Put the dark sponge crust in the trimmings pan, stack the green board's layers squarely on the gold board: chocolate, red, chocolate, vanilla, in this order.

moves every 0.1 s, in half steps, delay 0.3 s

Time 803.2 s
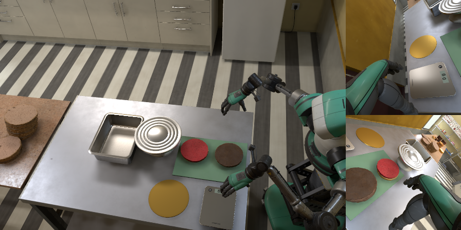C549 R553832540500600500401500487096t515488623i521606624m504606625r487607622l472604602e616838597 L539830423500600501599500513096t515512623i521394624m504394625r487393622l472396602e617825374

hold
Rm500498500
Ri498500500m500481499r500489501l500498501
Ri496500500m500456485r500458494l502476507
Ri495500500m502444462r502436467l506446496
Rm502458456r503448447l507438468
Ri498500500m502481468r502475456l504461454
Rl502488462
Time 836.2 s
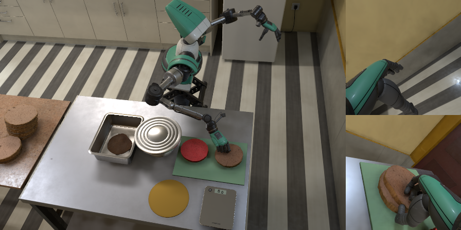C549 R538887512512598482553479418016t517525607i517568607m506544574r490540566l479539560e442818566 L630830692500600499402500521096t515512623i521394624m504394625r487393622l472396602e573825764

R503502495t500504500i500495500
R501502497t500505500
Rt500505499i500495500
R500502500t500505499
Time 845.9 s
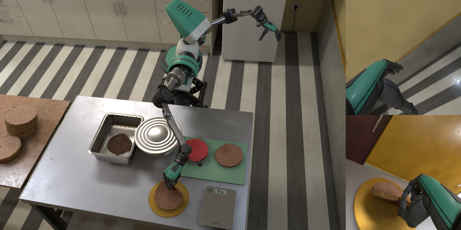C549 R462878451477593470444462426000t517537606i519552609m507545563r490543556l478542551e454817559 L630830692500600499402500521096t515512623i521394624m504394625r487393622l472396602e573825764

R501518504
R500504500504500499500
R500500500
hold
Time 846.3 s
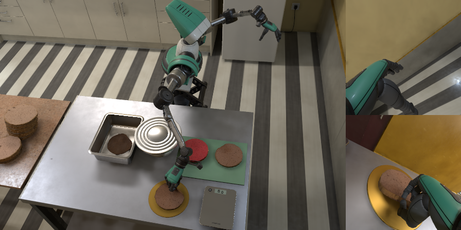C549 R465888454486597481441477423000t517537606i519552609m507545563r490543556l478542551e456820558 L630830692500600499402500521096t515512623i521394624m504394625r487393622l472396602e573825764

hold
hold
hold
hold
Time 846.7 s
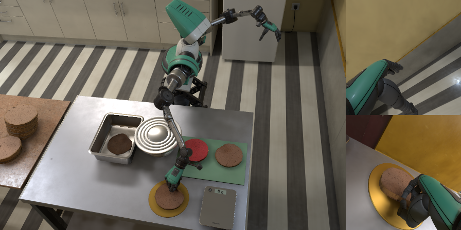C549 R465889454486597483441477422000t517537606i519552609m507545563r490543556l478542551e456820558 L630830692500600499402500521096t515512623i521394624m504394625r487393622l472396602e573825764

hold
R499502503499502498500t500505498i501495496m500500501r499500501l500500501
Rt500497500i500505498m500500502r500498503
R501500504t499489501i498515499m500499506r500499505l500499504
R503498503t500486501i498518499m499499510r500498505l501498505
R503496503i498515500r500499504
R502492506t500494500i499507500m500500506r500500502
R503484508r500500502l500500502
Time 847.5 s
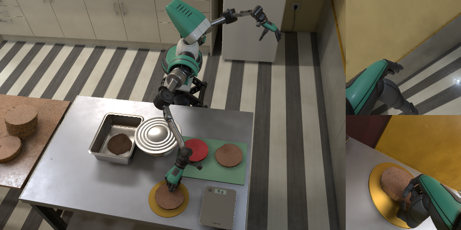C549 R465889455486597482440478423007t517531606i518562608m507544566r490542560l478541553e456820558 L630830692500600499402500521096t515512623i521394624m504394625r487393622l472396602e573825764

R504472507r500500502
R503458503r500500502l500500502
R503450503r500500502
R507456515500498500500e477486514
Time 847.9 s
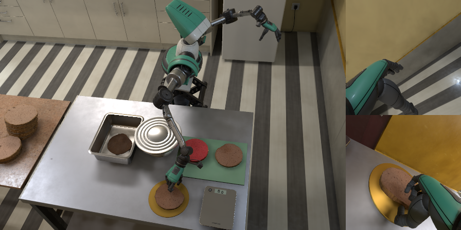C549 R466887456486597482440478423021t517522607i517572608m507544574r490541563l478540557e455819558 L630830692500600499402500521096t515512623i521394624m504394625r487393622l472396602e573825764

R517466532
R531472555499496498500r500499501l501499501
R542476574500492500500
R548478587500490500500
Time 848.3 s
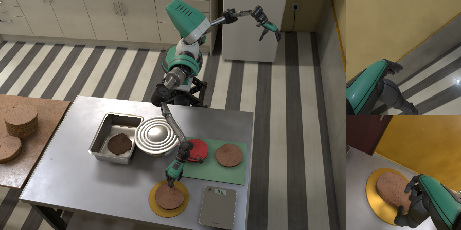C549 R467878458486597482441478422021t517522607i517572608m507544574r490541565l478540559e452816560 L630830692500600499402500521096t515512623i521394624m504394625r487393622l472396602e573825764

R552482590502492499500e467472532
R552486592504492499500e472480529
R552488592504492499500e475482527
R552494592502490499500e482484523
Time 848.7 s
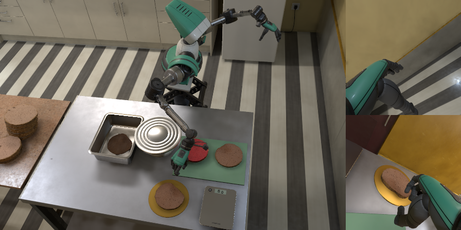C549 R476873474487597481445477420021t517522607i517572608m507544574r490540566l479539560e445808567 L630830692500600499402500521096t515512623i521394624m504394625r487393622l472396602e573825764

R555496593502490499500e485488518
R555502593502492499500e491492511
R552508592504492499500e496496506
R552518592504492499500e502500499
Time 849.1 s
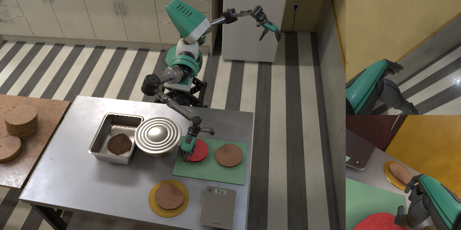C549 R487870493489597480451477416021t517522607i517572608m507544574r490540566l479539560e439804572 L630830692500600499402500521096t515512623i521394624m504394625r487393622l472396602e573825764

R552524590502492499500e508504491
R549534583502492499500e513508483
R541538571502492499500e518512479
R529536549
